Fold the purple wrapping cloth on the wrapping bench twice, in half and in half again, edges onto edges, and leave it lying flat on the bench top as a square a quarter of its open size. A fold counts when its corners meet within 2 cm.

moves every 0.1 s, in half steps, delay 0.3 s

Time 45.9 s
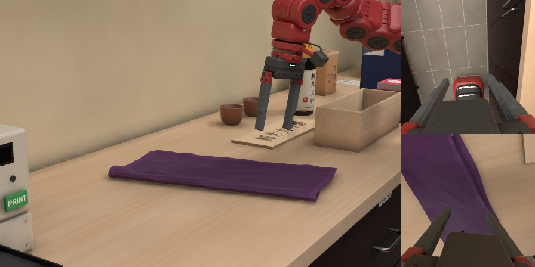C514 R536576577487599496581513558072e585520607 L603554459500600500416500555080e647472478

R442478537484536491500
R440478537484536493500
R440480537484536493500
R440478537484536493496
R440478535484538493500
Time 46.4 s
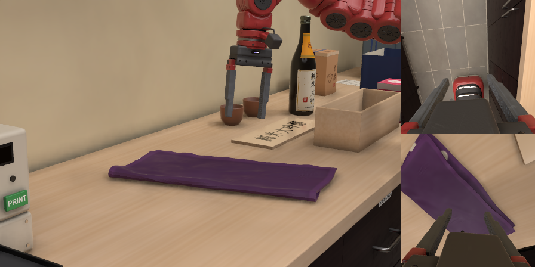C514 R523573586493599485595511531067e575514605 L603554459500600500416500555080e647472478

R442480535484536493500
R446482535484534493500
R452482532486530493500
R469484524492520496500
hold
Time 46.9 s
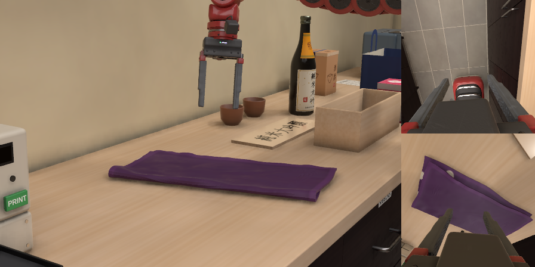C514 R509569594495596472600506502063e561500602 L603554459500600500416500555080e647472478

R498492506
hold
R502496500
hold
R502504502500500500500e496508500 L504506502e498514500
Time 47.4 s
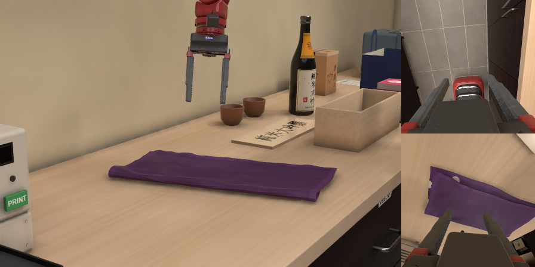C514 R505567596494595469600504493063e556494604 L603554459500600500416500555080e647472478

R502518502e496522500 L504520502e498528498
R504536500e496540500 L504538502e498546498
R504552498e496546498 L502552500e496554500
R504554500e496550498 L504556500e496556500
R502552500e496552498 L504554500e496556500
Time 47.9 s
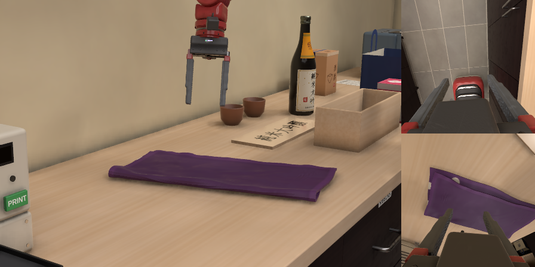C514 R504571597494595469600504493063e556497604 L603558459500600500416500555080e647476478

R502548502e498554498 L504548502e498556500
R504552500e498554498 L502550502e498558500
R504552500e498554500 L502550502e498558500
R504546500e496548498 L502546500e496554500
R502540500e498546498 L504542500e498550500
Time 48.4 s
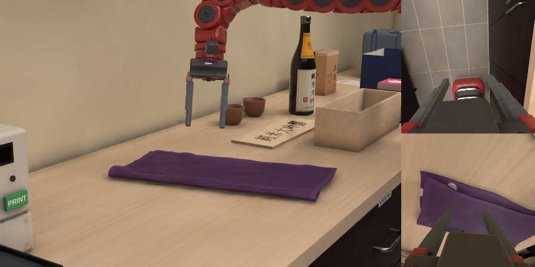C514 R504584597494595469600504493063e556509604 L603571459500600500416500555080e647488478

R502532502e498542498 L504534502e500546500
R502520500e498532500 L504520502
R504506500e498512498
Re498498498
hold
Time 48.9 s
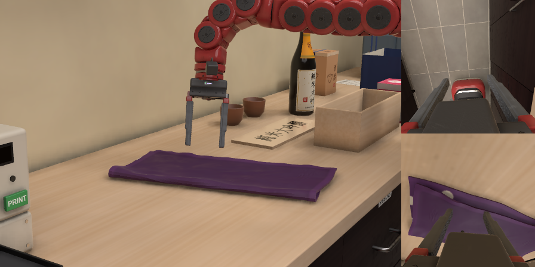C514 R504594597494595469600504493063e556520604 L603580459500600500416500555080e647498478

hold
hold
hold
R502510502
R502528502500498498500
R502538502
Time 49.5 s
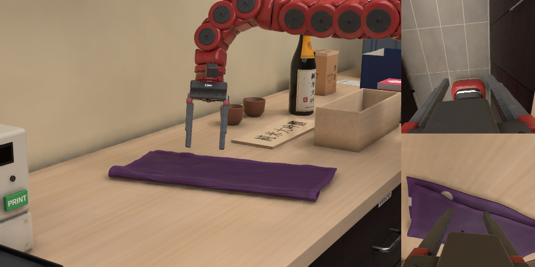C514 R504594596494595469600504493063e556520604 L603580459500600500416500555080e647498478

R502536502
R504524500
R504514500500500502497
R504510500500500500496
R504508500500500500508
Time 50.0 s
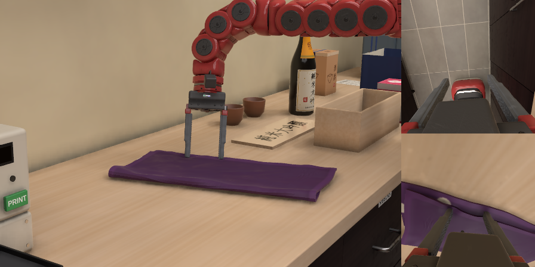C514 R504600597495595469600503494063e554521605 L603580459500600500416500555080e647498478

hold
hold
hold
hold
R504506502
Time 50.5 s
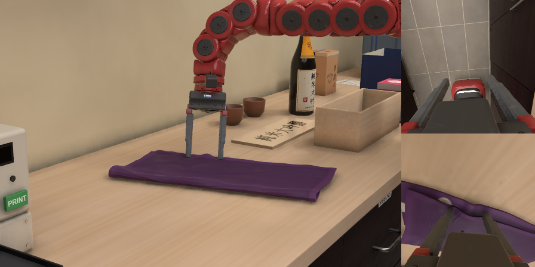C514 R504600597495595469600503494060e554521605 L603580459500600500416500555080e647498478

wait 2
R502506502502500500505
R500506502
R498506502502500500512
R496506500
R496504500500500498507
R494504500
R494504502
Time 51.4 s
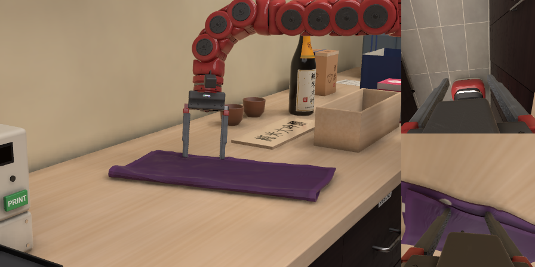C514 R504600597495595469600503494072e553520606 L603580459500600500416500555080e647498478

hold
hold
hold
R502490500
R502478500
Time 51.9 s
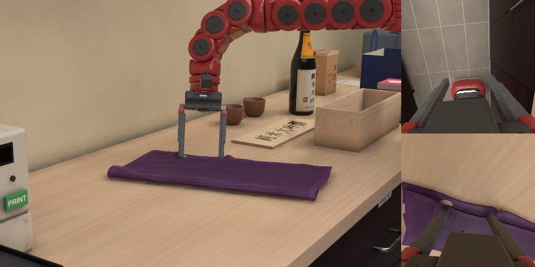C514 R502600597496595469600502494078e551519609 L603580459500600500416500555080e647498478

R502460500
R504448498
R506458498
R506478498
hold
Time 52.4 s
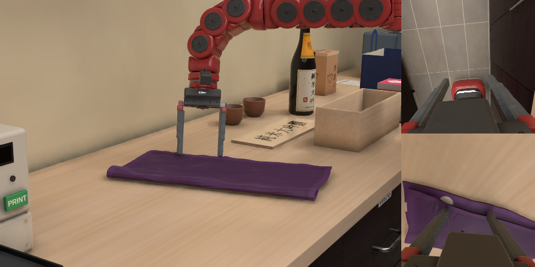C514 R501596597496595469600502494079e551515607 L603580459501600500416500555080e647498478

hold
hold
R522508497500498502484
R540520492500496504500e528518465
R544528490e530524465
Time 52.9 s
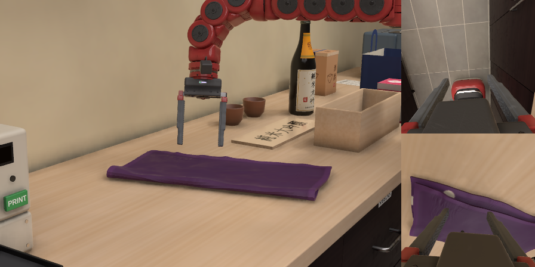C514 R502592597496595469600502494079e551513606 L603580459500600500416500555080e647498478

R526530495e513526483 L504498500
R510528502500498500500
R504522502 L502496504
R504512500
R504504500500500500497
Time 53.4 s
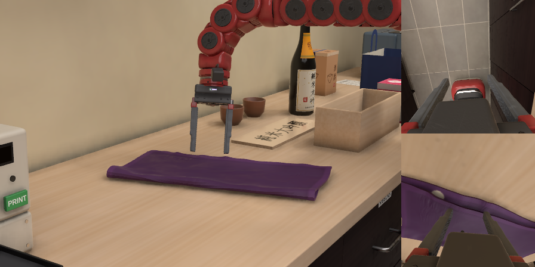C514 R507597596495595469600504496063e556517602 L603580459500600500417500555080e647498478

R502502500500500500490 L504498500
R500502500500500500505
R496502500
R496502500500500500514
R496502500 L502498500
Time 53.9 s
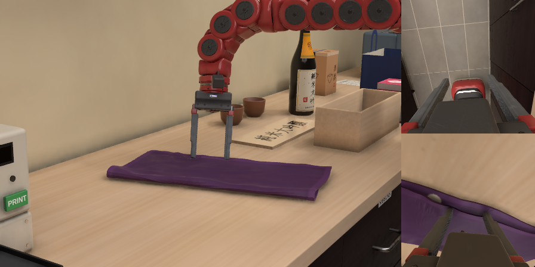C514 R507599596495595469600504497053e555518602 L603580459500600500416500555080e647498478

R496502500500500500506
hold
R498502498500500500500
R500500500
hold
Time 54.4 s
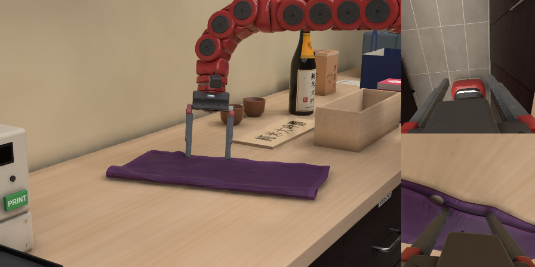C514 R506599596496595469600503497077e554518603 L603580459500600500416500555080e647498478

R500490500
R500478500500500502497
R498460498504496504500
R494446494508492506493
R487448489514482509500
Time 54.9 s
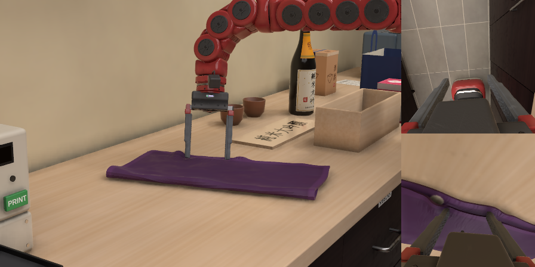C514 R506599596496595469600503497077e554518603 L603580459500600500416500555080e647498478

R481464487521476511500
R477480485523470513500
R473486485525468517494
R473490485525468517500
R475492485525470517496
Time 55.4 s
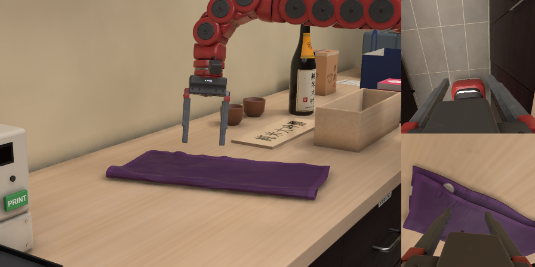C514 R503590594493597478599509509070e555516596 L603580459500600500416500555080e647498478

R473490481525470517500
R475496483525468517497
R473494481525468517500
R473494485525470517496
R473494483525470517500
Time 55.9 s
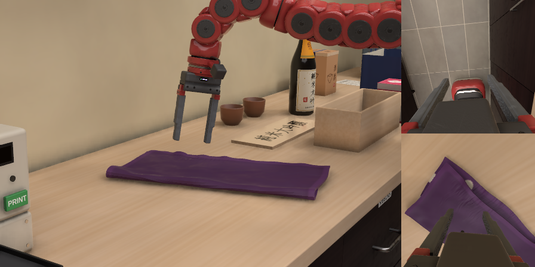C514 R496588590484599494592517535057e556523588 L603580459500600500416500555080e647498478

R475496485525468517496
R473494485525468517500
R471492485525468517497
R473496485525468517500
R475498485525470517496
